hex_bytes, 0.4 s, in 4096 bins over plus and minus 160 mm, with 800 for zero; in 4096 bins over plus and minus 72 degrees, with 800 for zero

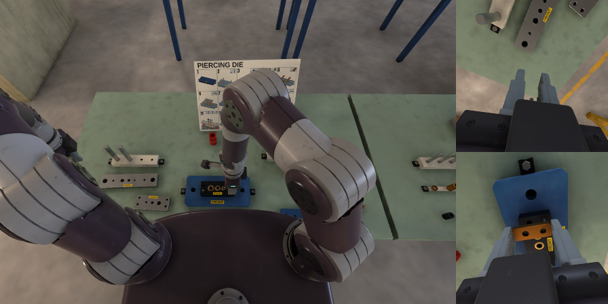R 16 778 298, 0 100 1, 0 1 -100, 56. L -483 648 316, 0 100 -1, 31 -1 -95, 23. Base. Head -1 61. Camera 1722, 0 88 48, 100 0 0

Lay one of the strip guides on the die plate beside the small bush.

7FB81981380080080083A8047FC801800800800C1C800800800800800
